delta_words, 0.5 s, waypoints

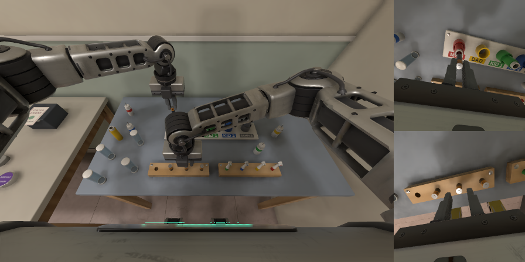R -40 451 182, 0 100 1, 100 0 -1, 31. L -100 375 391, 0 100 0, 100 0 0, 13. Base. Head 0 54. Camera 537, 0 81 58, 100 0 0

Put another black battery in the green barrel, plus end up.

R down 12 near 1 tipaway 0 L down 5 tipaway 0 close 4 B500500500
